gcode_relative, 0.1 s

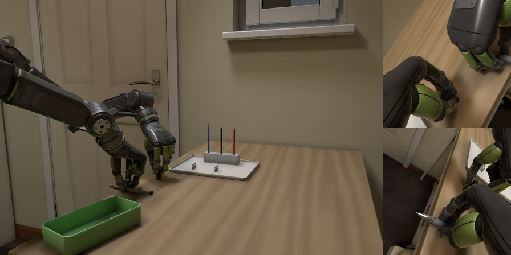R 525 112 14, -1 0 -100, 24 97 0, 6, tips 14 34 124, 22 55 125, 4 55 124, -11 43 56, -22 42 51. L 577 210 35, 4 -1 -100, -78 63 -4, 5, tips 15 -34 124, 23 -51 125, 6 -56 125, -10 -43 57, -21 -42 52. Base. Camera 929 -666 317, -27 95 -17, 96 27 -2

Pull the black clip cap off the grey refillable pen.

T1 G91 G1 X0.0 Y0.0 Z0.0 A0.0 B0.0 C0.0 S0.0
T2 G91 G1 X0.0 Y0.0 Z0.0 A0.0 B0.0 C0.0 S0.0
